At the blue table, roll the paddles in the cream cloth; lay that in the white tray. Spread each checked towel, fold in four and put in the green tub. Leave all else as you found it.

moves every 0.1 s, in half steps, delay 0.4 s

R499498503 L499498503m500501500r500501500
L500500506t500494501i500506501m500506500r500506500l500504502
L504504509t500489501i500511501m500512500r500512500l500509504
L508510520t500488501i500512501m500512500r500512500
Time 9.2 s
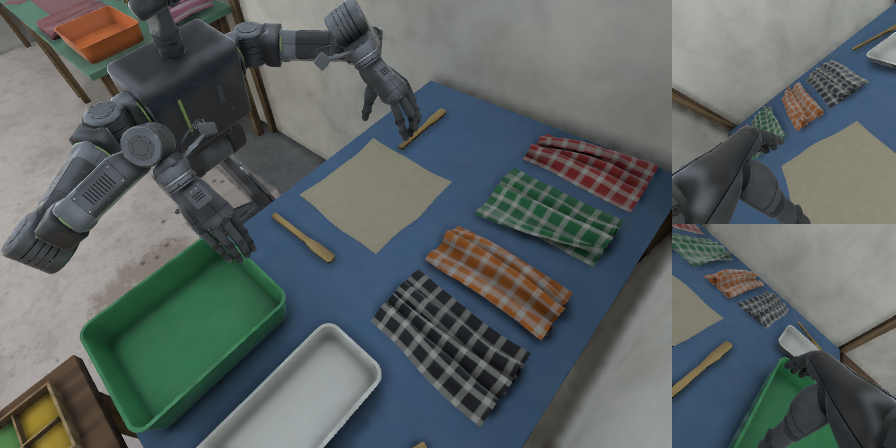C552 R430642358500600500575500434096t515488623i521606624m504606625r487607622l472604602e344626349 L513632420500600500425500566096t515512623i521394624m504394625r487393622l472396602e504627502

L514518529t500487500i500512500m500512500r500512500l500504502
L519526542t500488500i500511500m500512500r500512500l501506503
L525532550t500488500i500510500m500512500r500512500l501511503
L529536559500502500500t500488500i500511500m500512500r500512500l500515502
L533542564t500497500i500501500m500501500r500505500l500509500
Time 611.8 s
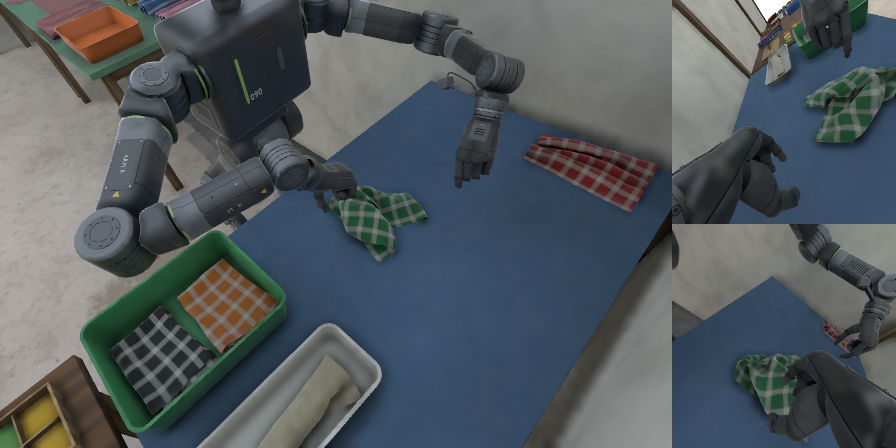C552 R482657386500600501577500564027t515517625i515576626m506543574r490540566l478539560e395612335 L553657400500600500549500587025t515481624i515425625m507457574r490460567l479461560e551620494

R524504443500506500500 L454516489500528500500
R526504444498506501500 L454520489500528500500
R527506445498506501500 L454522489500528500500
R526504453500506500500 L459520491500526500500
R524504458499504498500 L465516493501522502500
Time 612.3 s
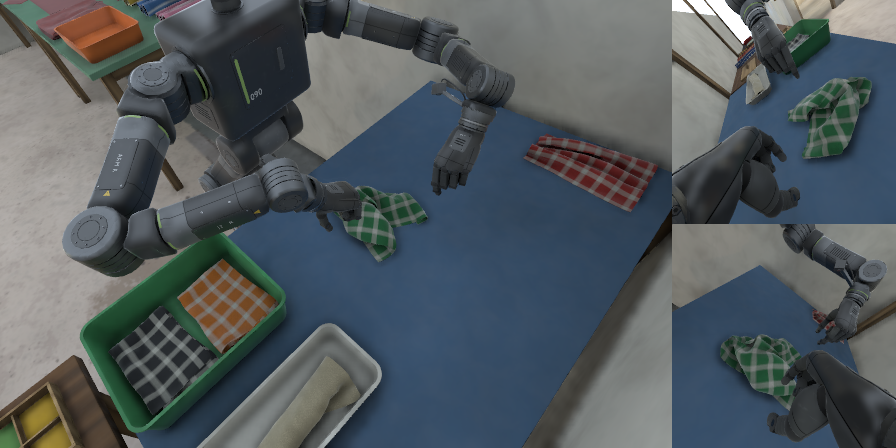C552 R486657372500600500581500559027t515517625i515576626m506543574r490540566l478539560e393612335 L543660397500600500568500574025t515481624i515425625m507457574r490460567l479461560e549622488

R517502469499504498500 L474512495501516502500
R511502480 L481508497500512500500
hold
hold
L499498503
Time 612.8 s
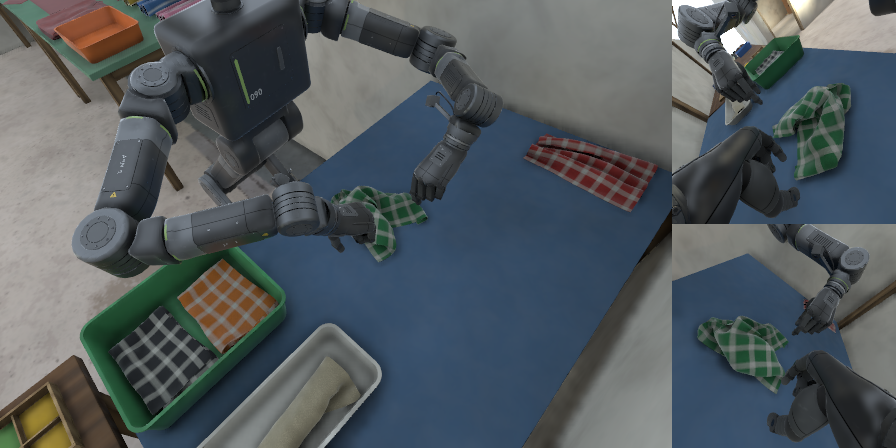C552 R491659360500600500583500556027t515517625i515576626m506543574r490540566l478539560e396613336 L533665395500600500581500559025t515481624i515425625m507457574r490460567l479461560e547625482

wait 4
L502498504
hold
hold
hold
L499504503500504500500
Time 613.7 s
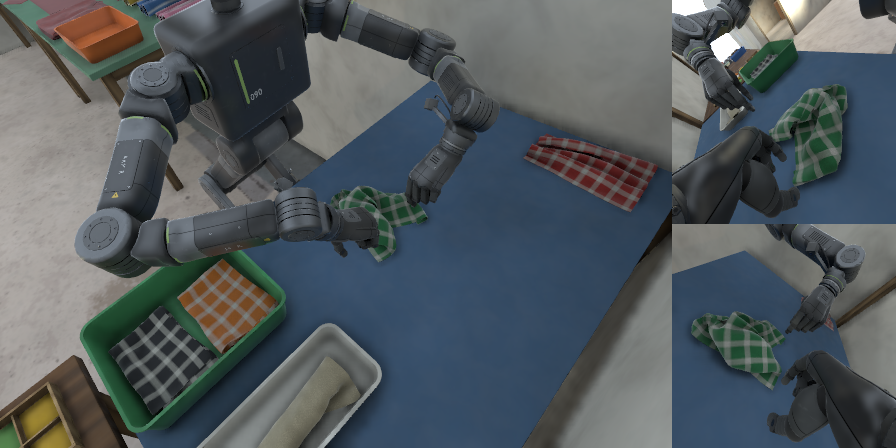C552 R492659359500600500583500555027t515517625i515576626m506543574r490540566l478539560e397613336 L532666394500600500583500556025t515481624i515425625m507457574r490460567l479461560e547626481

L495512504500508500500
L492524506500514500500
L490530506500516500500
L492534508500516500500
L494532507500512500500
L495528504500508500500
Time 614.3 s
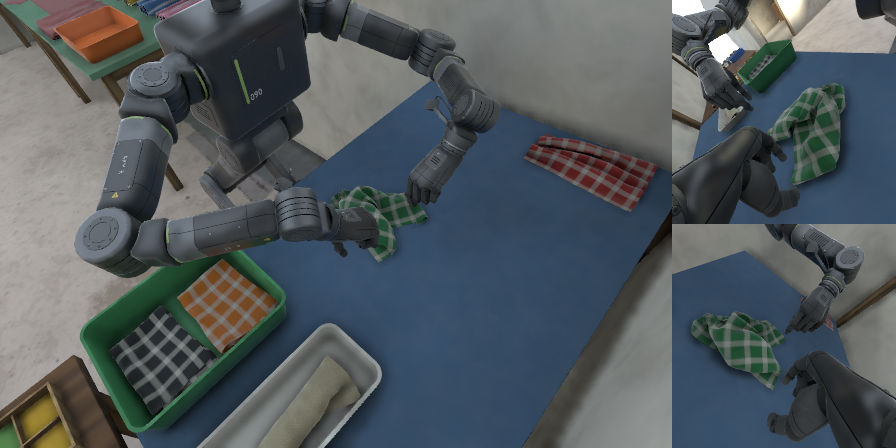C552 R492659359500600500583500555027t515517625i515576626m506543574r490540566l478539560e397613336 L532668395500600500584500554025t515481624i515425625m507457574r490460567l479461560e546627480

L497524503
L499522503
L501520502e500502500
Re504492498 L501514502
L501508502
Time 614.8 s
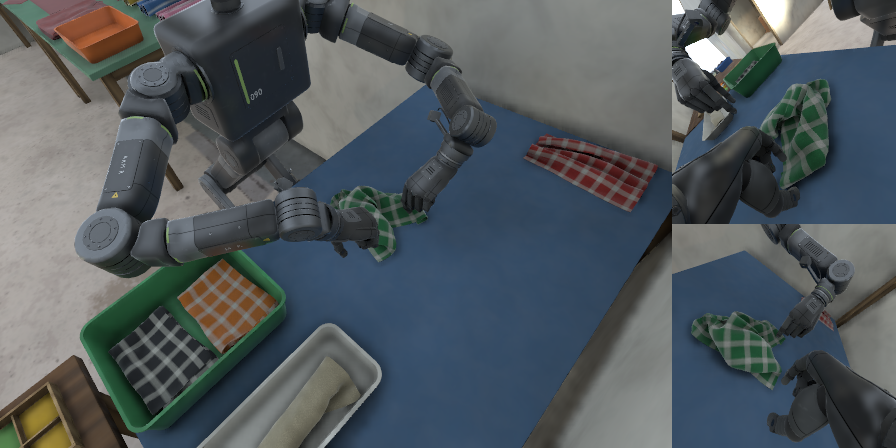C552 R492659359500600500583500555027t515517625i515576626m506543574r490540566l478539560e397613336 L531675396500600500590500545025t515481624i515425625m507457574r490460567l479461560e544630479

L499504503
hold
R501498502
hold
Li500500501
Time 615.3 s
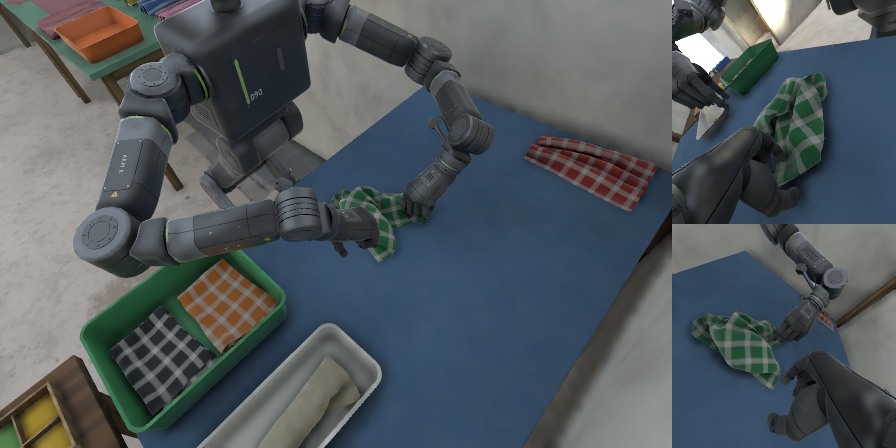C552 R492659359500600500583500555027t515517625i515576626m506543574r490540566l478539560e397612335 L531680396500600500590500545025t515481624i515426625m507457574r490460567l479461560e544630479

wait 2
R499498503 L501502502t500495500i500505500
Li500506500
Lt500496500i500506500
Lt500496500i500507499
Lt500496500i500507499
Lt500496500i500506500
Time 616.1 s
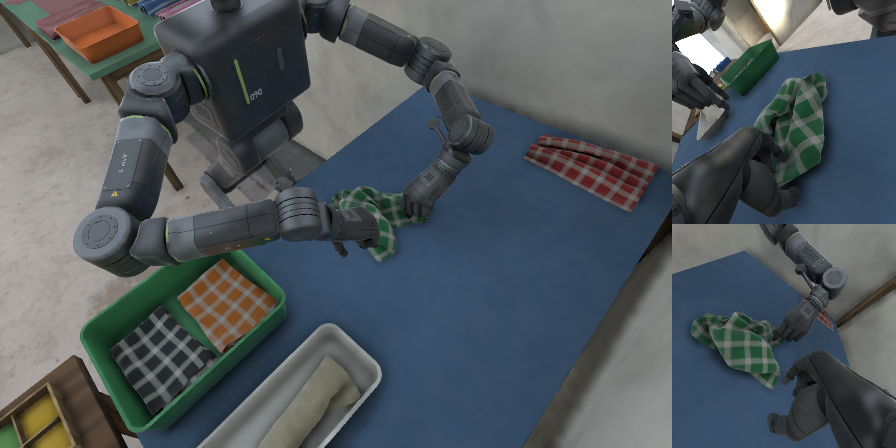C552 R492659359500600500583500555027t515517625i515576626m506543574r490540566l478539560e397612335 L531679396500600500590500544021t515478624i515428626m507457574r490460567l479461560e544630479

Lt500496500i500504500
Lt500496500i501505500
Lt500496500i501506500
Lt500496500i501506500
Lt500496500i501506500
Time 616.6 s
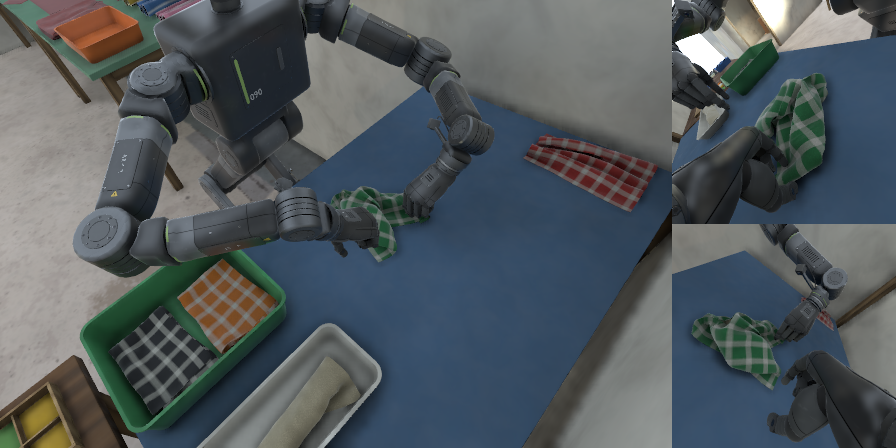C552 R492659359500600500583500555027t515517625i515576626m506543574r490540566l478539560e397612335 L531679395500600500590500545011t515472624i515435626m507457574r490460567l479461560e544630479

Lt500496500i501507500
Lt500496500i501507500
Lt500495500i501508499
Lt500495500i501508498
Lt500495500i501507498
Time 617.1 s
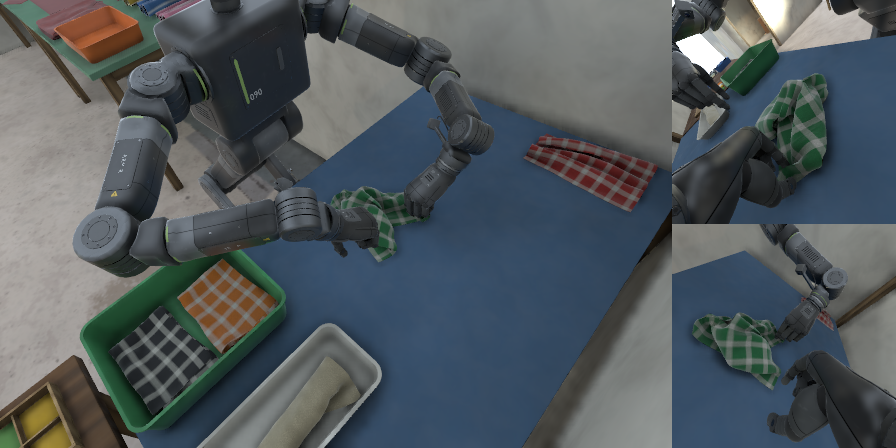C552 R492659359500600500583500555027t515517625i515576626m506543574r490540566l478539560e397612335 L531679395500600500590500545002t515466624i516442626m507457574r490460567l479461560e544630479

Lt500493499
Lt500495498r500500499
Lt500490497i501510497m500500498r500500497l500499498
Li502511496m500500497l501500497
Lm500500497r500500497l501500497
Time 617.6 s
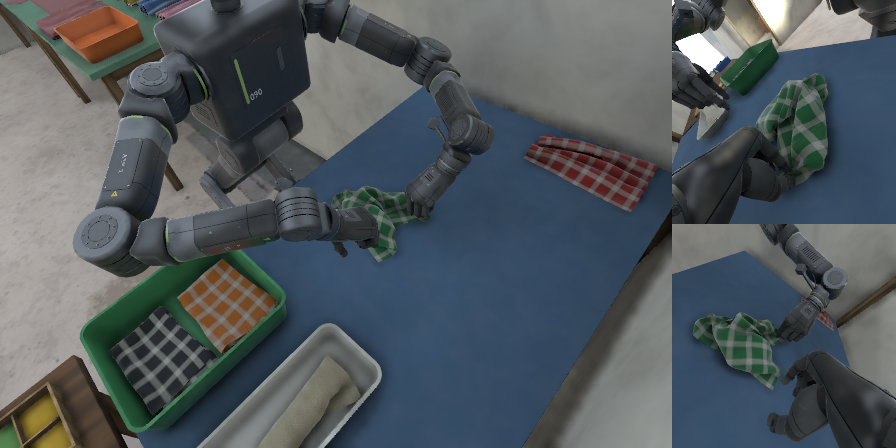C552 R492659359500600500583500555027t515517625i515576626m506543574r490540566l478539560e397612335 L531679396500600500590500545000t515462625i517447626m507457574r490460566l479461560e544630479

Lm500500497r500500497l501500498
Lm500500497r500500497l500500498
Lm500500497r500500497l500500498
Lm500500497r500500497l500500498
Lm500500497r500499498l500499498
hold
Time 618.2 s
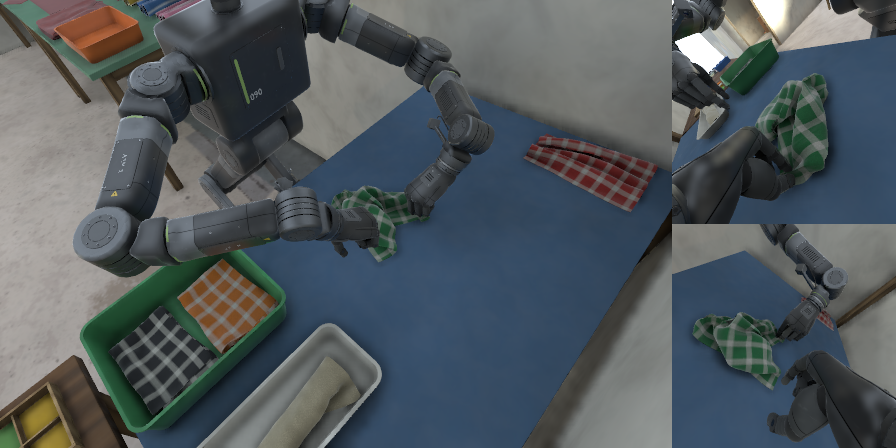C552 R492659359500600500583500555027t515517625i515576626m506543574r490540566l478539560e397612335 L531679396500600500589500545000t515462625i517447626m507457569r490460562l479461556e544630479

Lm500499498r499499499l500499499
Lr499499499l500499499
hold
Lr500499499
Lr500499499
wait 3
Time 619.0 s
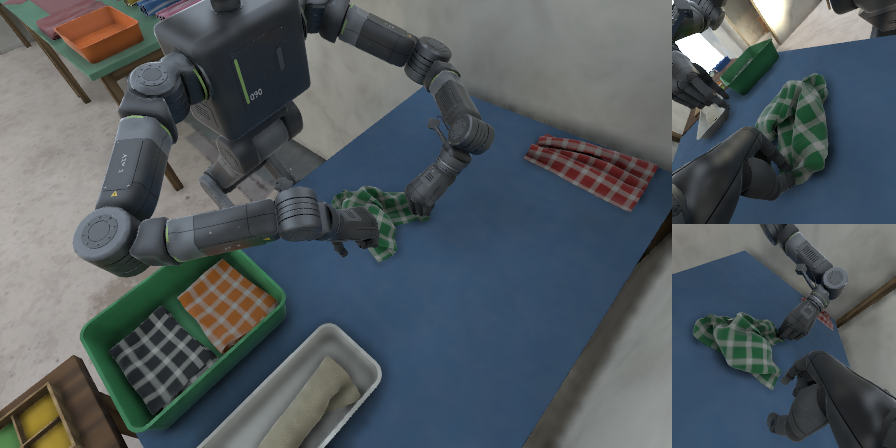C552 R492659359500600500583500555027t515517625i515576626m506543574r490540566l478539560e397612335 L531679396500600500589500545000t515462625i517448626m507456565r490458557l478459552e544630479

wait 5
L502496504
L505486507500498500500
L512472508500494500500
L515460509498492501500
L517458510500492500500
L520462511500492500500
L528466515500490500500
L534472519500488500500
L540476524500484500500
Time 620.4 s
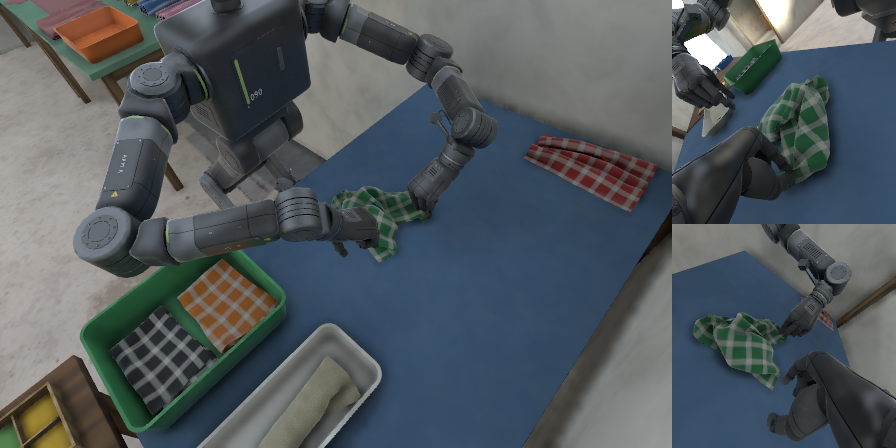C552 R492659359500600500583500555027t515517625i515576626m506543574r490540566l478539560e397612335 L533674397500600500588500548000t515462625i517447626m507456565r490458557l478459552e546628481

L546478528500482500500
L555478534500480500500
L558480536500480500500
L558480536500480500500
L558482536500480500500
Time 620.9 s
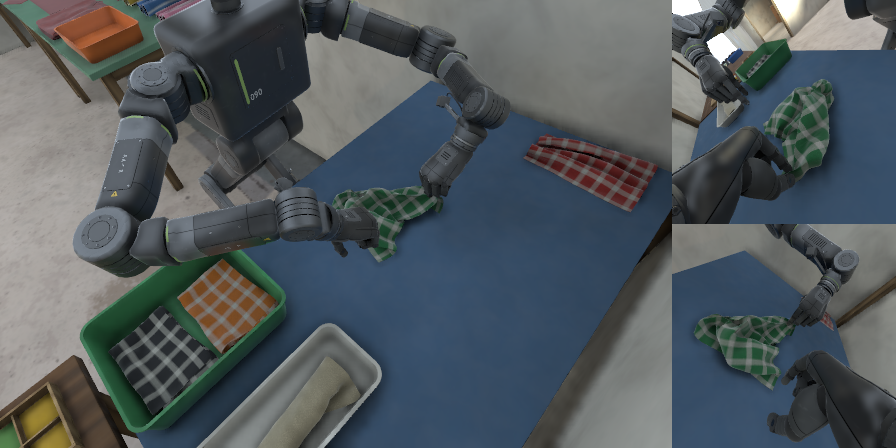C552 R492659359500600500583500555027t515517625i515576626m506543574r490540566l478539560e397612335 L541667401500600500582500557000t515462625i517447626m507456565r490458557l478459552e548625487

L552484532500482500500t501490497
L544488527499484498500e506486526
L530492520499488498500
L519494516
L509494507500496500500
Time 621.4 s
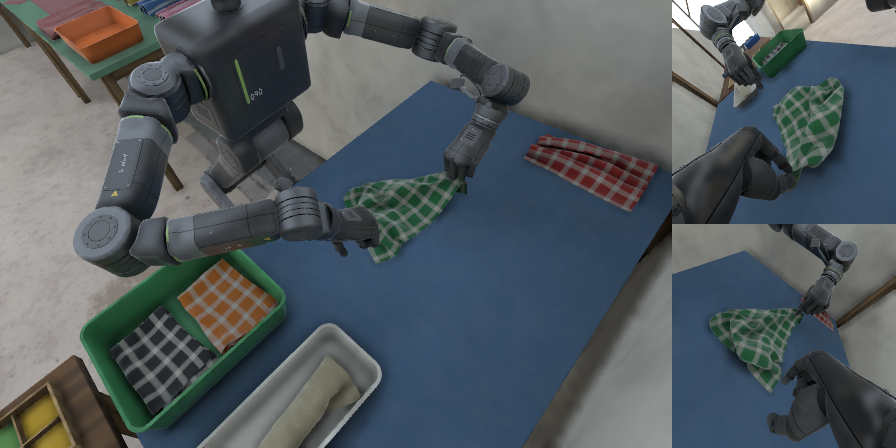C552 R492659359500600500583500555027t515517625i515576626m506543574r490540566l478539560e397612335 L555663409500600500572500570000t515462625i517447626m507456565r490458557l478459552e550622496

L503496503
hold
hold
hold
hold
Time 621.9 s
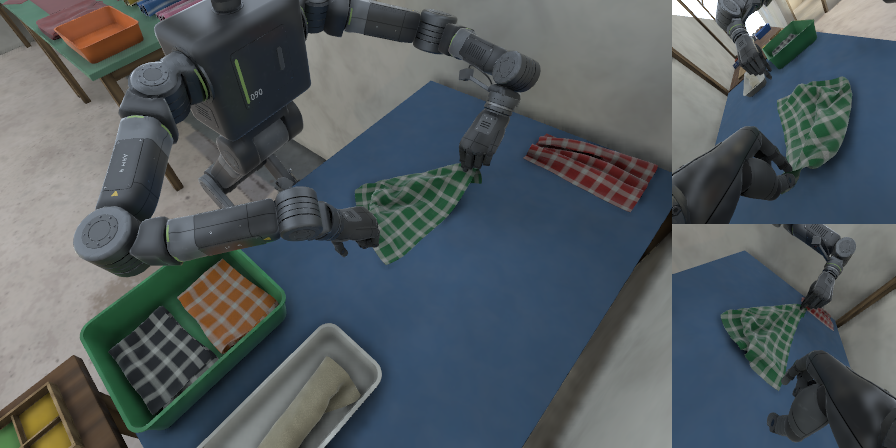C552 R492659359500600500583500555027t515517625i515576626m506543574r490540566l478539560e397612335 L562662412500600500566500575000t515462625i517447626m507456565r490458557l478459552e551621499

hold
L496498502
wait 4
R499498503500502500500t500502500i500497500
R502498504500506500500t500503499i500497499
R504498505500512500500t500508499i500493499m500500498r500500498l501500498
R504500505500516500500t500501500i500499500m500500501r500500499l501500500
R507502506500520500500t500503500i500496500m500501500l500500499
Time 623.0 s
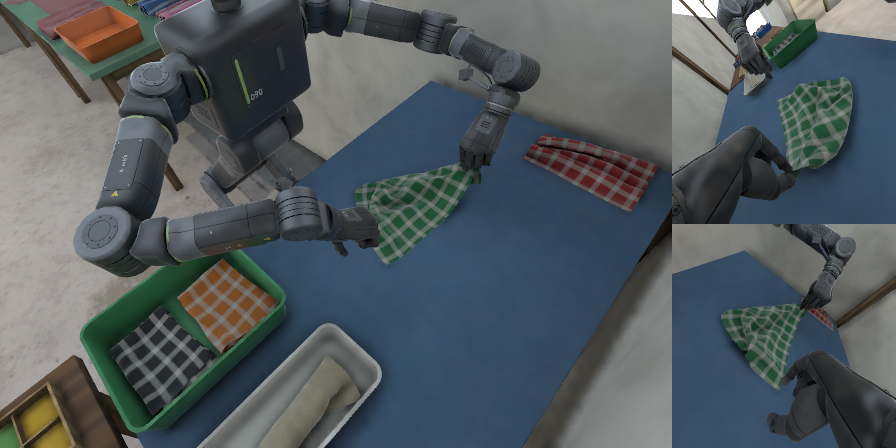C552 R492659359500600500583500555027t515517625i515576626m506543574r490540566l478539560e397612335 L561662412500600500566500575000t515462625i517447626m507456565r490458557l478459552e551621499

R508502508500524500500t500499500i500501500m500500501r500500501l500500501
R511502511500530500500m500500501
R511502511499534498500
R511502511499536498500
R511504511500536500500
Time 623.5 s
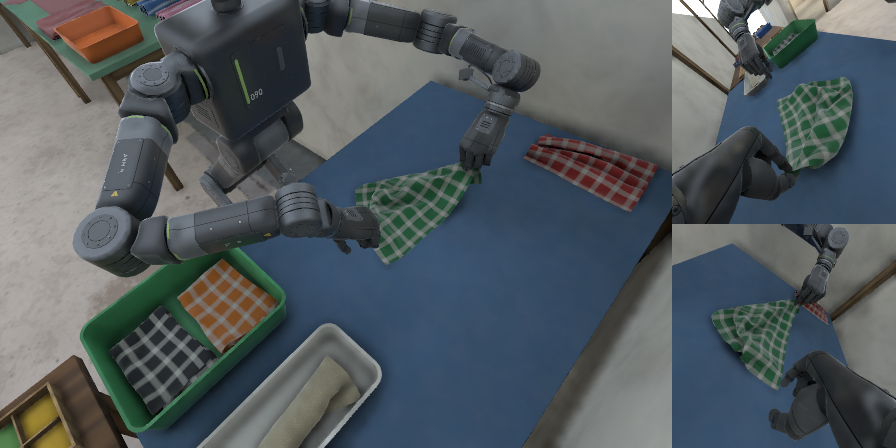C552 R494659360500600500589500545020t515522624i515570625m507544573r490540565l479539559e397612335 L561662412500600500566500575000t515462625i517447626m507456565r490458557l478459552e551621499

R514504512500536500500
R514506512498538501500
R512506512498538501500
R512504512500538500500
R511504511500536500500e525508503 L498498501
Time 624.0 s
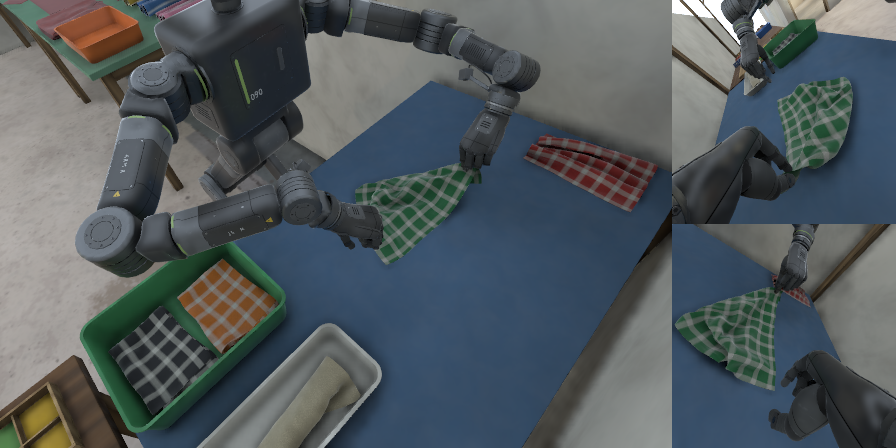C552 R497660362500600500598500518021t515521624i515572625m507543574r490540566l479539559e398613336 L561662412500600500566500575000t515462625i517447626m507456565r490458557l478459552e551621499

R512504508499534498500e526508505
R512506508499534498500e528510506
R511508511500536500500
R511512511500538500500
R511514511500538500500
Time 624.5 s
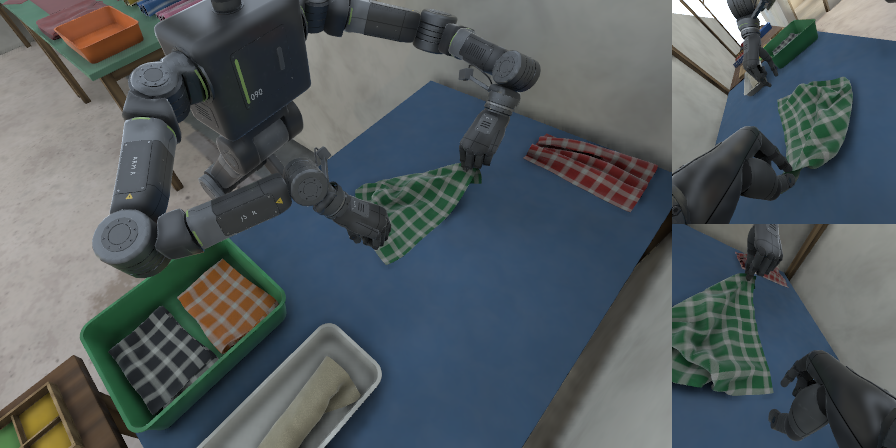C552 R500662364500600500599500487021t515521624i515572625m507543574r490540566l479539560e404616336 L561662412500600500566500575000t515462625i517447626m507456565r490458557l478459552e551621499

R511518511500540500500
R510518509500540500500
R512520508500540500500
R512520508500538500500
R511518511498536501500
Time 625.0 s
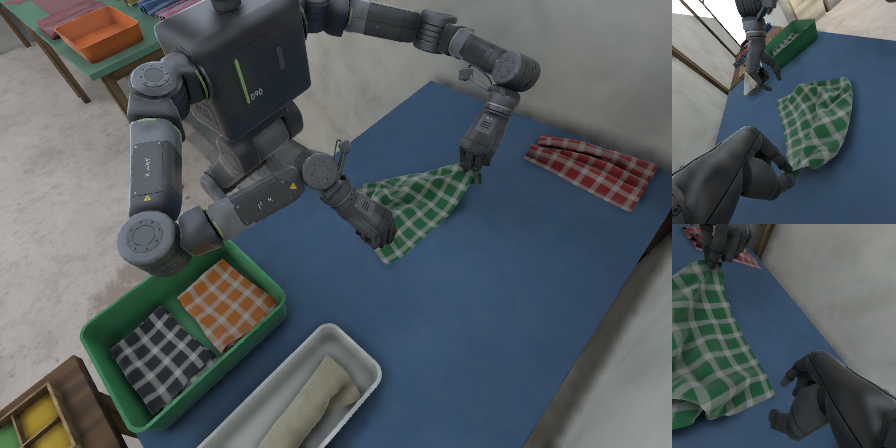C552 R503665366500600500590500457021t515521624i515572625m507543574r490540566l479539560e412621339 L562662412500600500566500575000t515462625i517447626m507456565r490458557l478459552e551621499

R508518510498534501500
R508514508499528498500e535512516
R506512504500524500500
R503508503500518500500
R502504504500512500500
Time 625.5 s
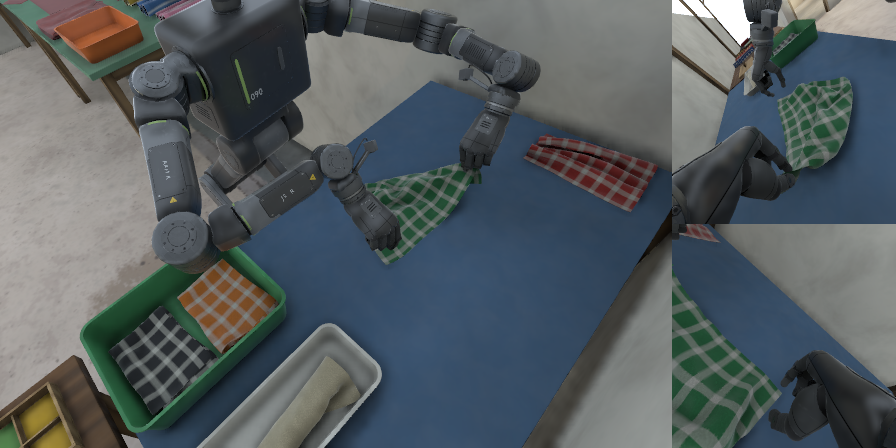C552 R506670368500600500572500430021t515521624i515572625m507543574r490540566l479539560e422627344 L562662412500600500566500575000t515462625i517447626m507456565r490458557l478459552e551621499

hold
hold
hold
hold
hold
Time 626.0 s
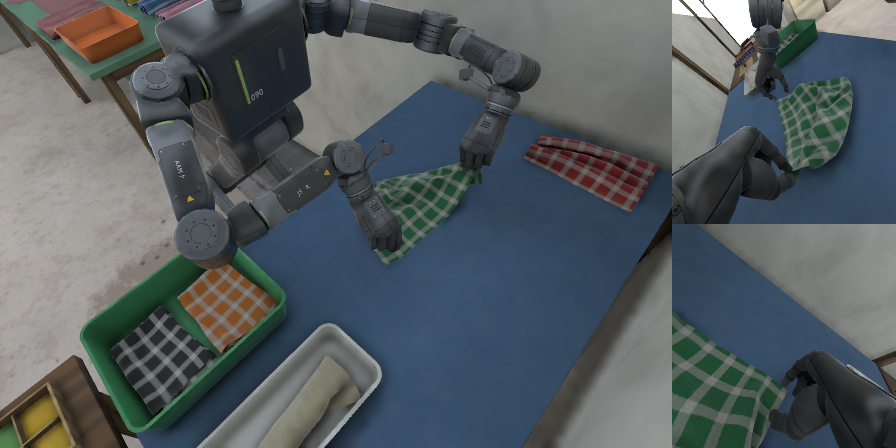C552 R508673369500600500560500420021t515521624i515572625m507543574r490540566l479539560e427629346 L562662412500600500566500575000t515462625i517447626m507456565r490458557l478459552e551621499

R497498499
hold
R497498499
R497498499
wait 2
R496506502
R496512502
R494520500
R496522500
R496520500
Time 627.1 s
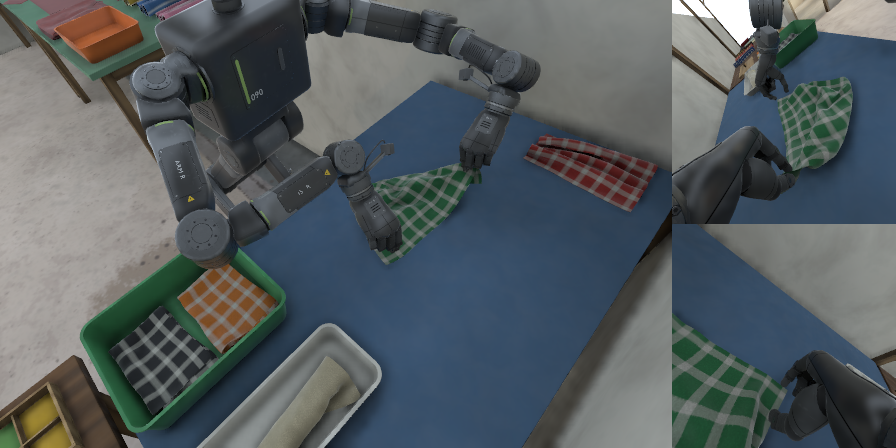C552 R508673369500600500560500420021t515521624i515572625m507543574r490540566l479539560e426629346 L562662412500600500566500575000t515462625i517447626m507456565r490458557l478459552e551621499

R498516501
R498510501
R498508501
hold
hold
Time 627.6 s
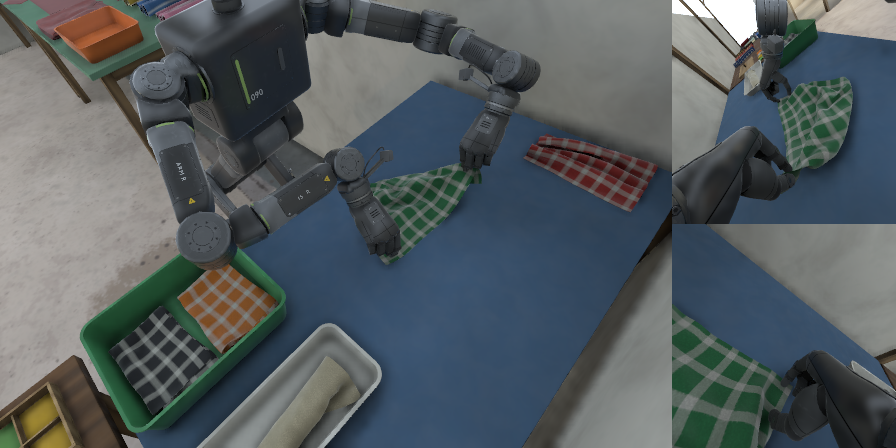C552 R507678369500600500560500420021t515521624i515572625m507543574r490540566l479539560e425631346 L562662412500600500566500575000t515462625i517447626m507456565r490458557l478459552e551621499

hold
Rt500504500i500496500
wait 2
Rt500503500i500496500
Rt500503500
Ri500496500
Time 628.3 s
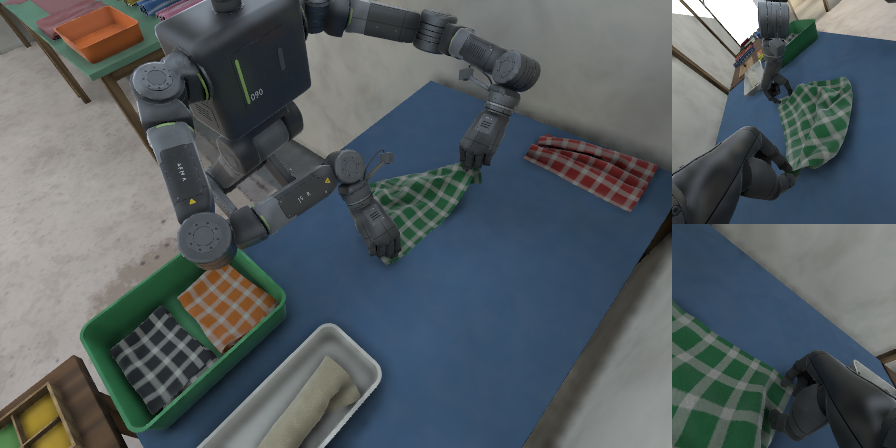C552 R507680369500600500560500420019t515523624i515570625m507543574r490540566l479539560e425632347 L562662412500600500566500575000t515462625i517447626m507456565r490458557l478459552e551621499

Rt500503500i500496500
Rt500504500i500496500
Ri500496500
Rt500504500i500495500
Rt500504500i500495500
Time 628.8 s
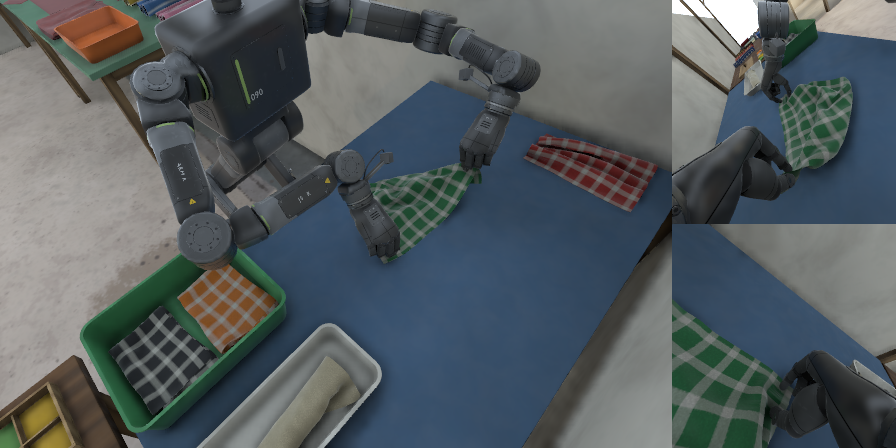C552 R507679369500600500560500420013t515526624i516565625m507543574r490540566l479539560e425632347 L562662412500600500566500575000t515462625i517447626m507456565r490458557l478459552e551621499

Rt500504500i501495500
Rt500504500i501495500
Rt500504500i501495500
Rt500504500i500495500
Rt500505500i500494499
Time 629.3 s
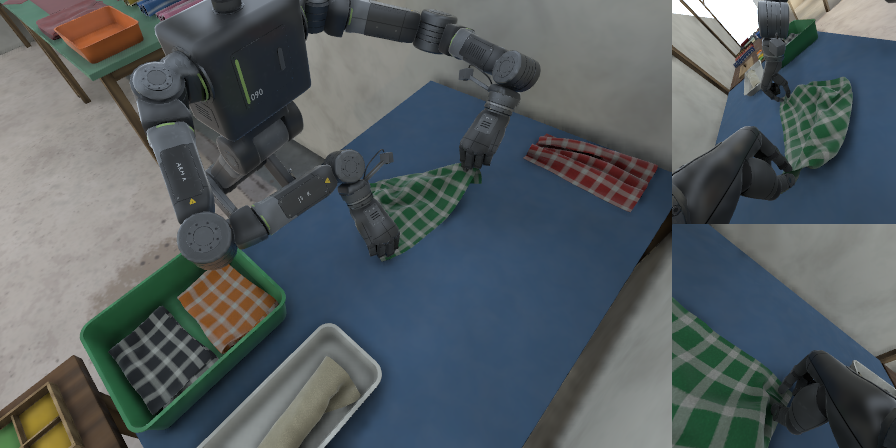C552 R507679369500600500560500420005t515531624i516558626m507543574r490540566l479539560e425632347 L562662412500600500566500575000t515462625i517447626m507456565r490458557l478459552e551621499

Rt500505500i501494498
Rt500505500i501495499
Rt500502500i500499500
Rt501506498i501494498m500500499r500500499l500500499
Rt501509497i502490497m500500497r500500497l500500497
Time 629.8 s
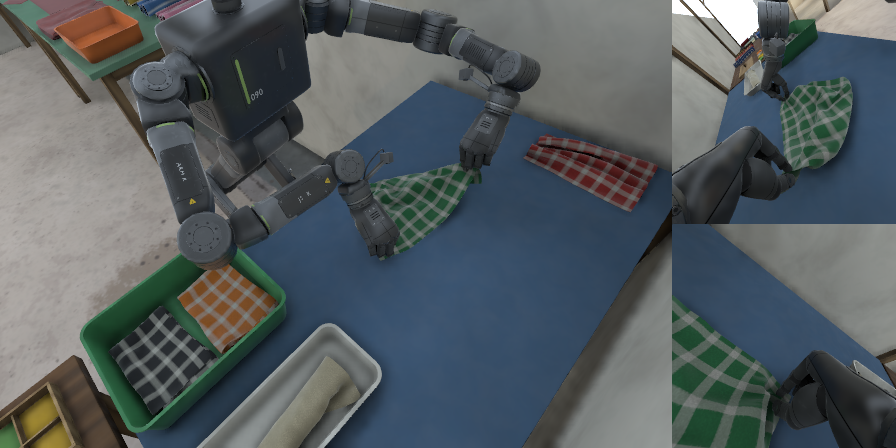C552 R507679369500600500560500420000t515536625i517552626m507543574r490540566l479539560e425632347 L562662412500600500566500575000t515462625i517447626m507456565r490458557l478459552e551621499

hold
Ri501491497m500500497r500500497l501500497
Rm500500497r500500497
Rm500500497r500500497l501501498
Rm500500497r500500497l500500498
Rm500500497l500500498
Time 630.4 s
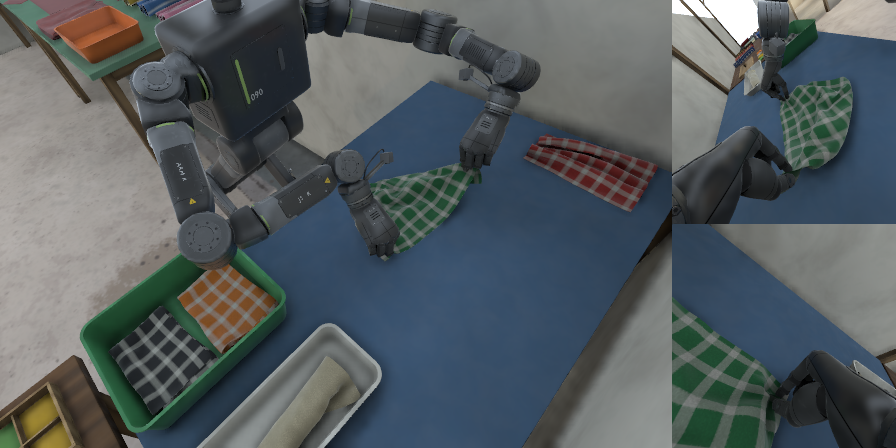C552 R507679369500600500560500420000t515536625i518551626m507543572r490540563l479540557e425632347 L562662412500600500566500575000t515462625i517447626m507456565r490458557l478459552e551621499

Rm500500497r500501498l500501498
hold
Rm500501498
Rr499501499
hold
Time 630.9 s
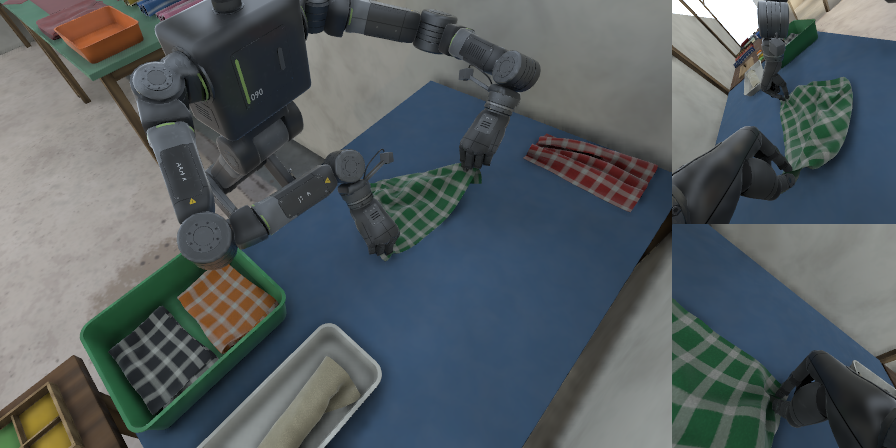C552 R508679369500600500560500420000t515536625i517551625m507543567r490540559l479540553e425632347 L562662412500600500566500575000t515462625i517447626m507456565r490458557l478459552e551621499

Rr500502499
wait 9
R497490497 L497492499
R498476494500498500500 L499486498500498500500
R498456490500496500500 L498480496
R497446488500496500500 L498476496500496500500
R498448490500496500500e499470487 L497478497500496500500
R497460493e500474489 L499482498500496500500
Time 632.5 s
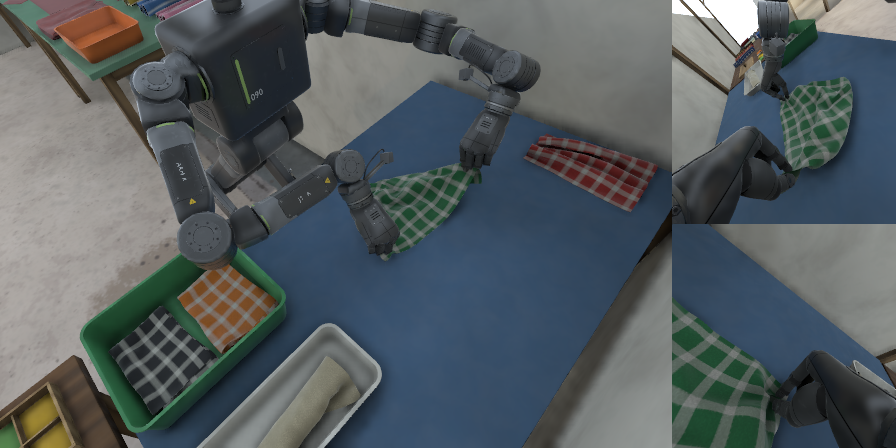C552 R507679369500600500560500420000t515536625i517551625m507544564r490543557l479541552e425631346 L562661412500600500566500575000t515462625i517447626m507456565r490458557l478459552e551620499

R498476496 L500490500
L500494500
hold
hold
hold
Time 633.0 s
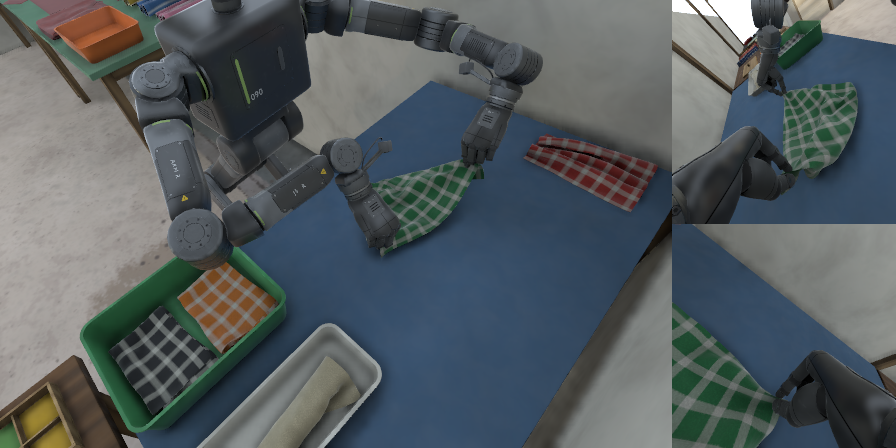C552 R507668367500600500562500421000t515536625i517551625m507544564r490543557l479541552e425625344 L562657412500600500564500577000t515462625i517447626m507456565r490458557l478459552e551619498

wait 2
R495490498499498498500 L494490500
R490480498 L490482502500498500500
R483462496500496500500 L482468503500494500500
R477450497500496500500 L476458505500492500500
R471436493500494500500 L472444505500492500500
R466430492500494500500 L468438507500490500500
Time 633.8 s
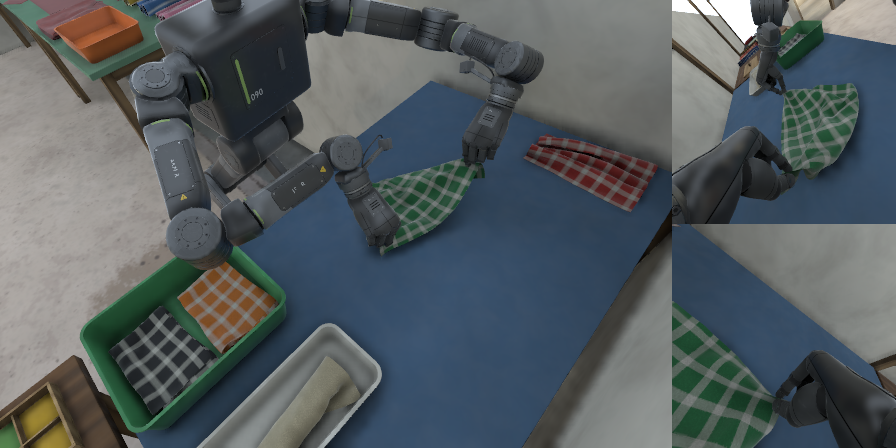C552 R507667366500600500562500422000t515536625i517551625m507544564r490543557l479541552e424625343 L562656411500600500564500577000t515462625i517447626m507456565r490458557l478459552e551619499

R465426493500494500500 L464434508500490500500
R465428495500494500500e478460483 L463436509500490500500e505472517
R466430497500494500500 L463440509500490500500
R467434499501494502500 L463442511500490500500
R464442502501494502500 L460448514500490500500
